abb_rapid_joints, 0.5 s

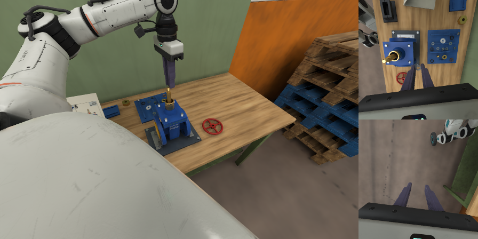R joints -8 125 0 72 125 -92 9, 382 -588 1128, 0 0 -100, 40 92 0, 45. L joints 111 64 -97 96 100 -101 14, 455 376 1047, 1 0 -100, 30 95 1, 19. Torso joints 366. Base. Head 40 49. Camera 130 50 1332, 50 43 -75, 64 -76 0
T_ROB_R: MoveAbsJ [-8.3,124.7,0.4,71.8,125.4,-92.3,9.0], vmax, fine, tool0;
T_ROB_R: g_MoveTo 45.4;
T_ROB_L: MoveAbsJ [111.0,64.4,-96.6,95.6,99.8,-101.1,14.3], vmax, fine, tool0;
T_ROB_L: g_MoveTo 18.9;
Set_torso [365.7];
Set_base [0.0,0.0,0.0];
Set_head [40.1,48.7];

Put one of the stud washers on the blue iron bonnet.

T_ROB_R: MoveAbsJ [-8.3,124.7,0.4,71.6,125.4,-92.4,8.8], vmax, fine, tool0;
T_ROB_L: MoveAbsJ [111.3,63.6,-96.2,101.8,101.9,-100.6,21.4], vmax, fine, tool0;
T_ROB_L: g_MoveTo 16.1;
Set_torso [364.0];
